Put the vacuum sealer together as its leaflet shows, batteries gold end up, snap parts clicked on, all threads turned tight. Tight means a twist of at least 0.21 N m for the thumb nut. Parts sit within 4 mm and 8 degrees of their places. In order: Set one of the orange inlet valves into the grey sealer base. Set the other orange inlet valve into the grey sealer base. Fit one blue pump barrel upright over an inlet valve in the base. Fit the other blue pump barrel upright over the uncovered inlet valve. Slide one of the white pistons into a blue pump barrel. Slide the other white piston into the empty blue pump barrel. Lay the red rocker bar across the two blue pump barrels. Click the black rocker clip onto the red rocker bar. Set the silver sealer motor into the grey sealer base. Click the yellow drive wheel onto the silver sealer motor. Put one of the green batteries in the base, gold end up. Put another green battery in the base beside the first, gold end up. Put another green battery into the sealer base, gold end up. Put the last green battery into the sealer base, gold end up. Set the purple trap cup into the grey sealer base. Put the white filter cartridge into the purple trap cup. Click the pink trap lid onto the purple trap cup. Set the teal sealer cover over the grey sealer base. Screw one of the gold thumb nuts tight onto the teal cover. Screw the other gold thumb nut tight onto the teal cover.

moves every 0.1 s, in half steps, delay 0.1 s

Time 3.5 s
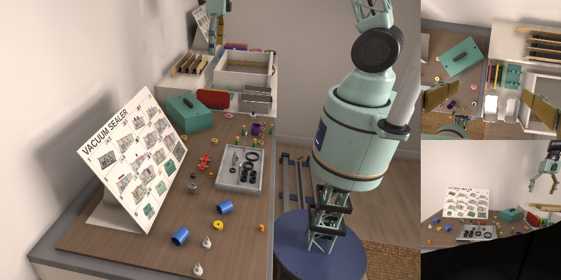C533 R509589582500600500521500598176e575419535

hold
B500501500
B500505500
B500510500
B500516500
B500521500
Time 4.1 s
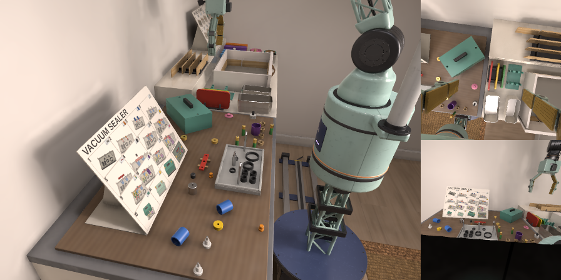C533 R508589580500600500521500598176e574419532

B500527500
B500531499
B500536499
B499540500
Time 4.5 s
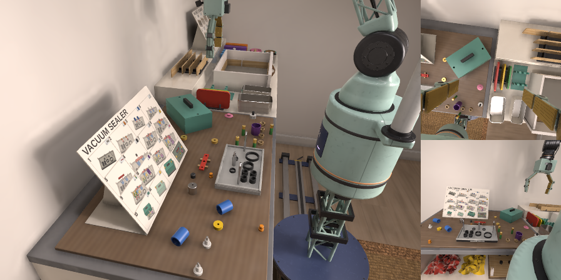C533 R506589569500600500521500598176e571419520

B499545500
B500549500
B500553499
B499557499
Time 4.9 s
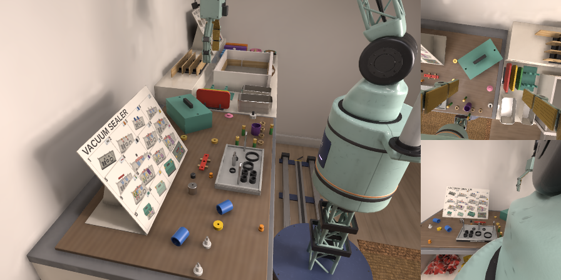C533 R502589550500600500521500598176e567419500

B499560499
B500563499
B500565500
B499567499
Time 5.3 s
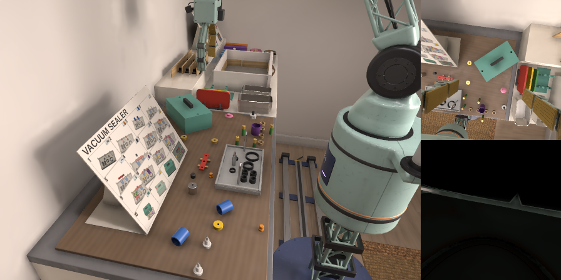C533 R497589526500600500521500598176e562419475

B499569499
B500572499
B499573500
B499573500
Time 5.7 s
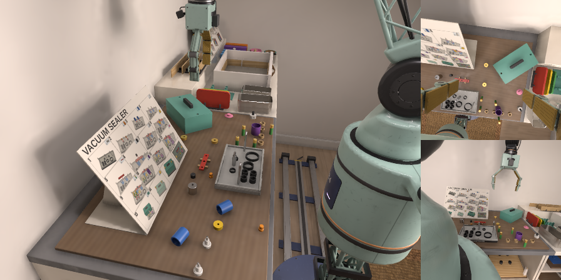C533 R491589497500600500522500598176e556419446

B499573499
B499574499
B499574499
B499573499
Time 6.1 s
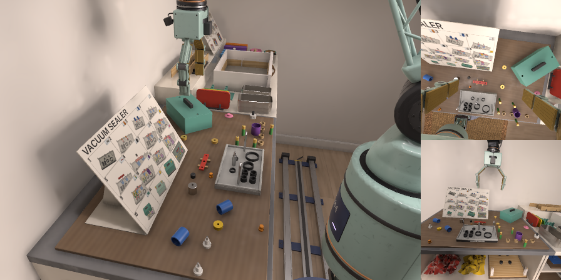C533 R486589467500600500522500598176e550419416

B499571499
B499570499
B499568500
B499566500
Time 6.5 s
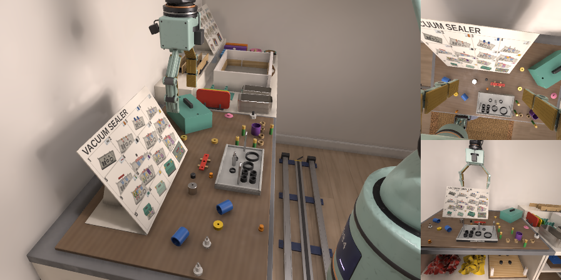C533 R480589439500600500522500598176e544419387

B499563499
B499560499
B499557499
B499553500
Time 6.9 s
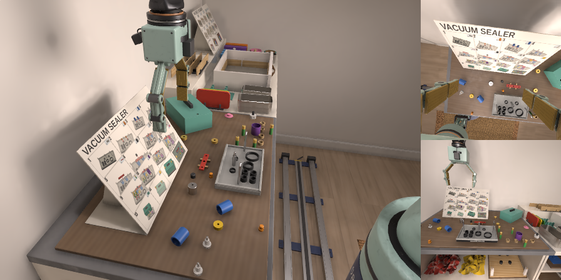C533 R475589413500600500522500598176e539419363

B499550500
B499546500
B499541499
B499536499
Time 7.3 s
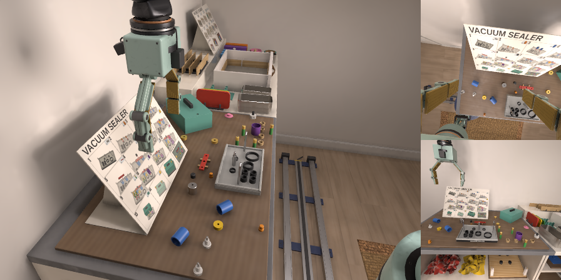C533 R471589393500600500522500598176e535419344

B500532499
B500527500
B499522500
B499517500
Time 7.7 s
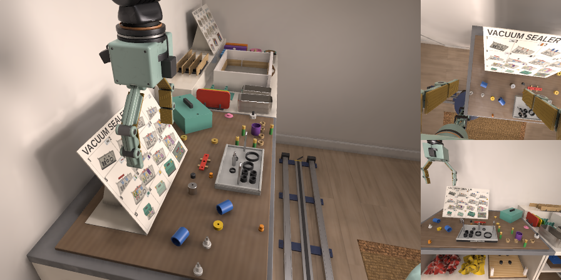C533 R468589381500600500522500597176e533419332

B500512500
B500506500
hold
hold
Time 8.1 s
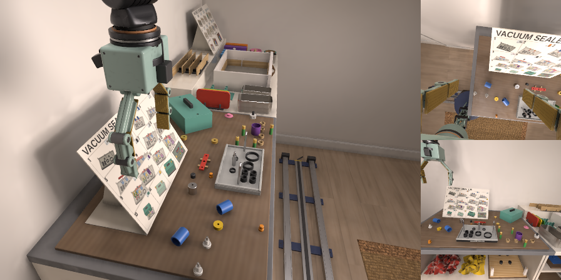C533 R467589377500600500522500597176e532419329

hold
hold
hold
R500506500
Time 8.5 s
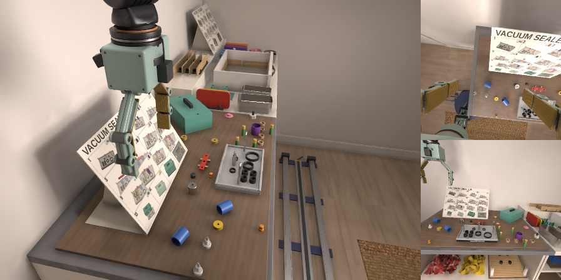C533 R467589377500600500522500597176e532419329

R500516500e500516500
R500530500e502530499
R500540500e502542499
R500546500e498544499
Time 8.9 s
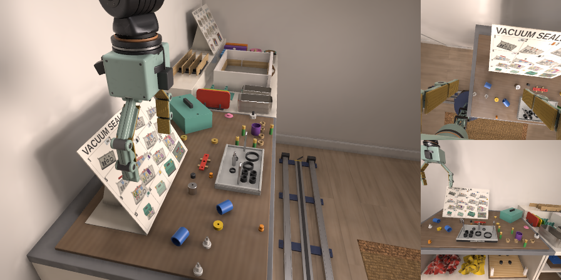C533 R467595377500600500522500597176e532424330

R500554500e495546503
R500550500e497546503
R500546500e498544501
R500540500e501540498
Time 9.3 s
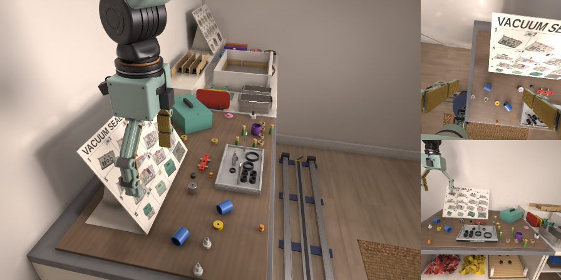C533 R468605377500600500522500597176e531434330

R500542500e500542500
R500540500e502542499
R500540500e502542499
R500542500e500542500
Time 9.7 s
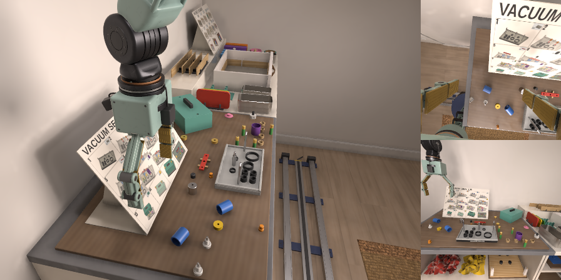C533 R468614377500600500522500597176e532442330

R500542500e500542500
R500544500e500544500
R500542500e501544498
R500544500e500544500
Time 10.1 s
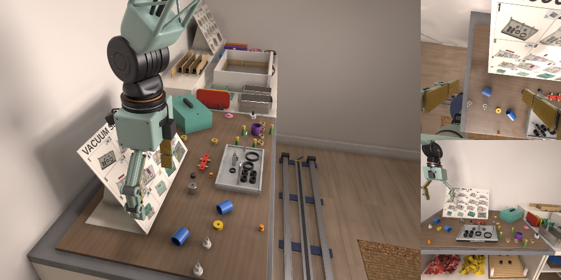C533 R468623377500600500522500597176e532452330

R500542500e500542500
R500542500e500542500
R500540500e501542498
R500538500e503542497
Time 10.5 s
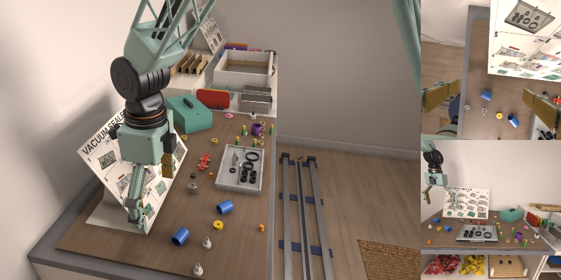C533 R468631377500600500522500597176e532458330

R500530500e506538493
R500518500e506524495
hold
hold
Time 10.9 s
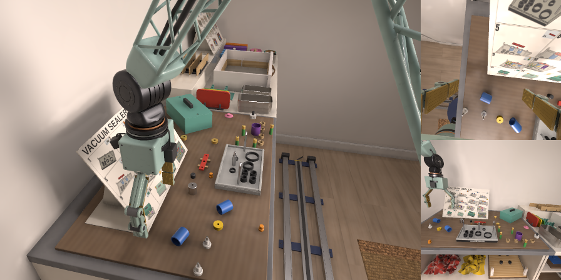C533 R467636377500600500522500597176e533466329

hold
hold
R500502500
R500498500500500500460
R501488502500500500460
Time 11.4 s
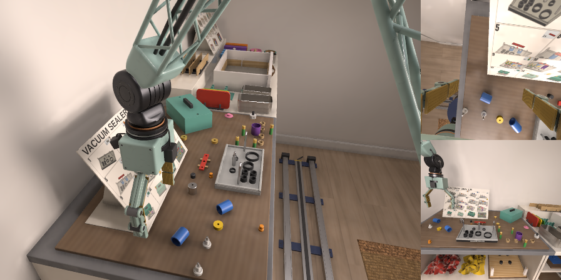C533 R467636377500600500522500597176e533466329

R508474509500500500460
R524458524500500500460
R541452544500500500460
R560454564500500500460
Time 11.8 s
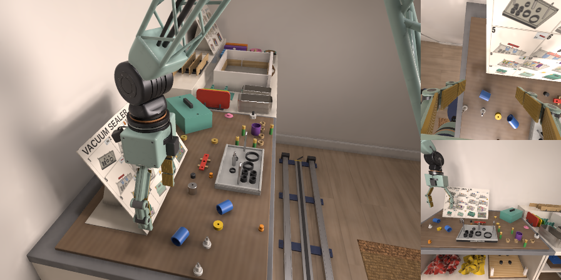C533 R471630380500600500522500597132e539462328

R572464580500500500460
R579470584501498498460
R581470587501498498460
R581472585501500496460
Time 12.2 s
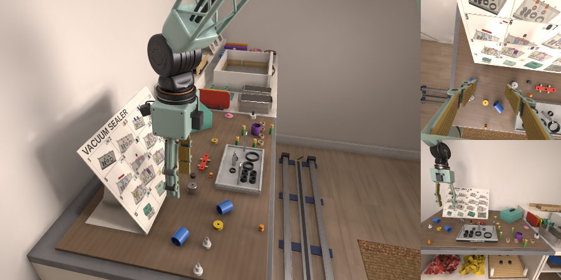C533 R486622397499600500521501598074e550460334

R579474584501500496461
R575476579
R567482570
R549494552
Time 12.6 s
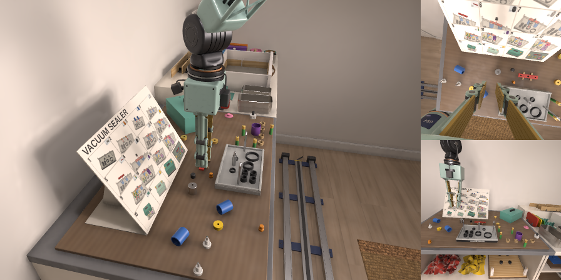C533 R502616413499600499521502598028e558460339

R529506536
R514518517
R505522506
R500516500
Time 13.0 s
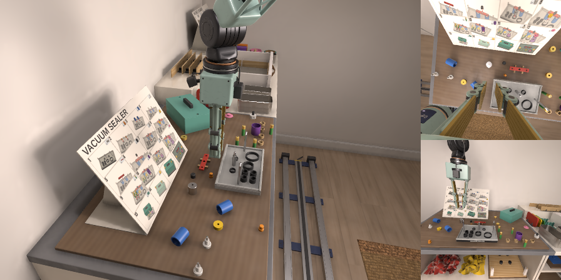C533 R507618420499600499521501598028e559461343

R500508500
R501504498
hold
hold
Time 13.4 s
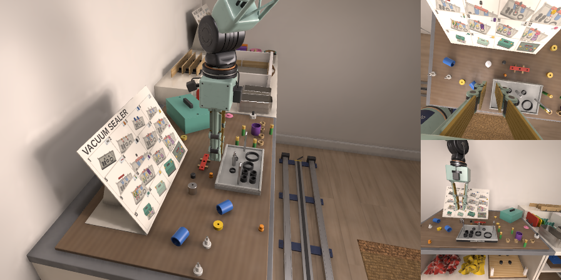C533 R507620420500600500521500598028e558461343

hold
R499492504
R498486508
R495496517
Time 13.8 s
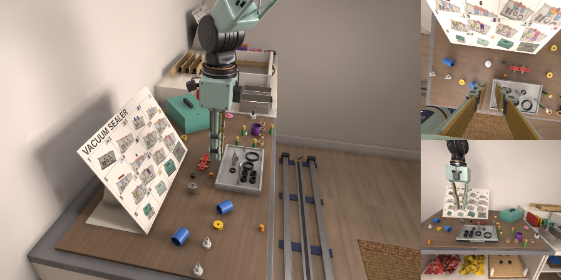C533 R507618421500600500521500598028e558461343

R493518529
R491548545500498500500
R488568553
R487584559
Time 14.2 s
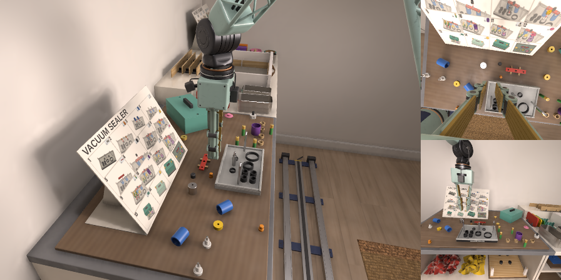C533 R505626429500600499520501598028e554467352

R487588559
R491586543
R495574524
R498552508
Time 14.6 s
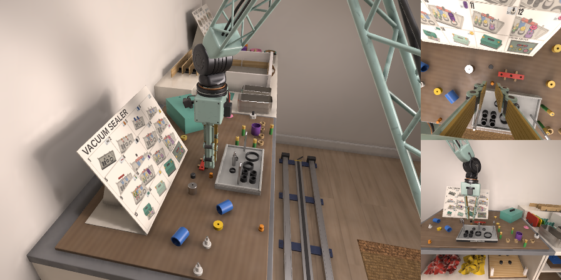C533 R503643438501600498520502598028e547478366

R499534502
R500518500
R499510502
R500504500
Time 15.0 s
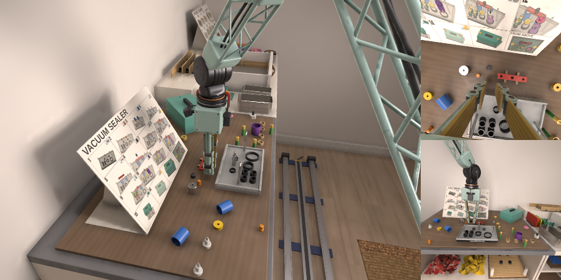C533 R503649438500600500520500598028e546479368

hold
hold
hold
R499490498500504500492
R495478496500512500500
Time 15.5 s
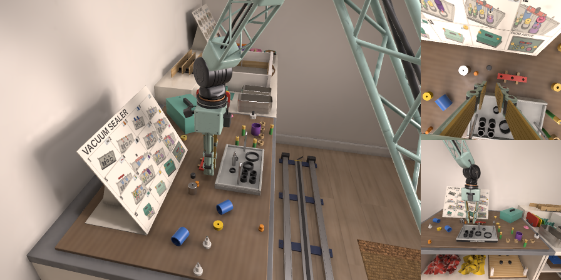C533 R503649438500600500521500598028e546479367

R489472488500534500500
R484476485500556500500
R479482479500568500500
R479488479500572500500
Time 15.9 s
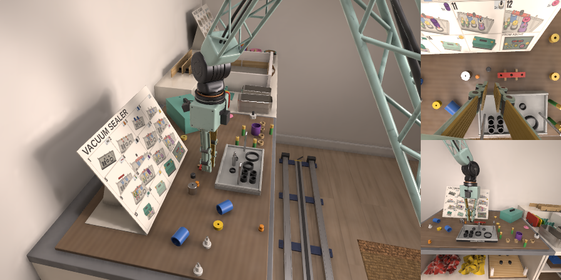C533 R501643435500600500548500588020e546476363

R479496481500572500500
R480500482500570500500
R479500479498570501500
R479502479498570501500
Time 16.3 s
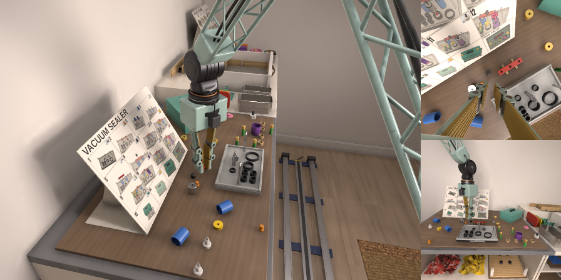C533 R496642431500600501585499552020e544476361

R482510482500566500500
R484520485500558500500
R490524491500538500500
R497524497499516502500
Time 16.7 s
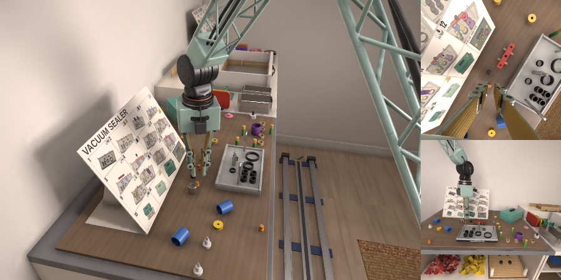C533 R493644428500600500599500514020e542476360

R500520500499504502500
R500512500
hold
R500502500
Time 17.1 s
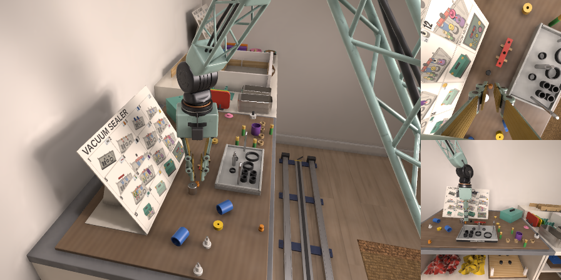C533 R492649427500600500600500506020e540478362

R500502500
hold
hold
hold
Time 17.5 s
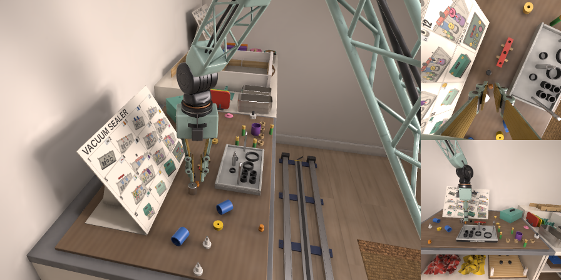C533 R492649427500600500600500506020e540478362

R500508500
R500516500
R499522502
R500520500
R500514500
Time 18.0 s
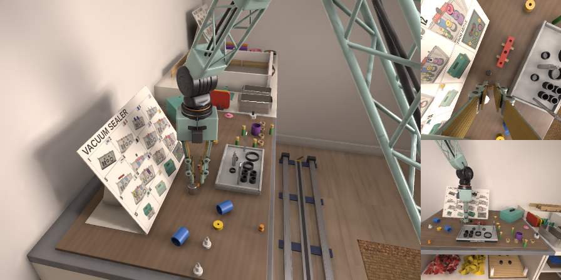C533 R492652428500600500600500506020e539480364

R500506500
R500502500
R500500500500500500489
R500500500
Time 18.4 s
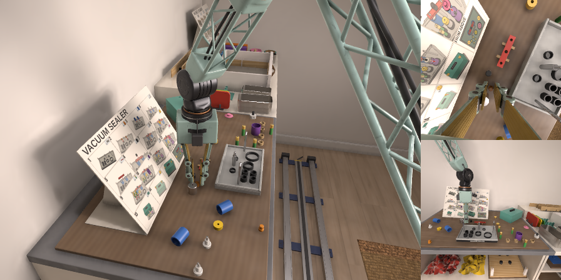C533 R492654428500600500600500506020e538480364

hold
hold
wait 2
R500490500
R500476500
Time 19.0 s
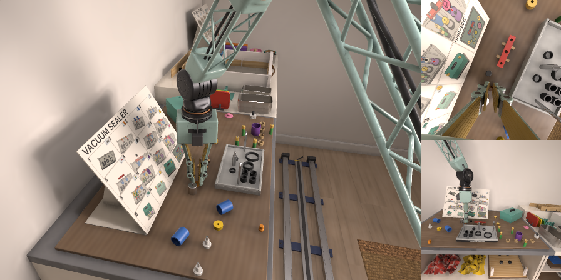C533 R492653428500600500600500506011e539480364

R506462502
R515458506
R540462520
R566466532
